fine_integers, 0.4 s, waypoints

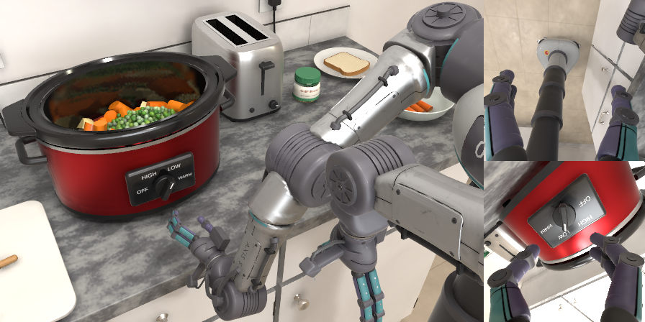R 339 -336 90, 1 -100 0, 86 1 52, 45, tips 0 -29 96, 8 28 97, -8 28 97. L 273 -40 216, 0 0 -100, 0 -100 0, 83, tips 0 50 96, 8 -49 97, -8 -49 97. Camera 530 174 658, -39 -67 -63, -87 49 1
33878,-33624,9020,14158,8056,-7937,4532,0,-2856,9633,760,2806,9672,-760,2808,9677,27315,-3952,21630,31416,7,4,8320,0,5004,9598,760,-4934,9671,-760,-4934,9671

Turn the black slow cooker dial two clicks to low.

done
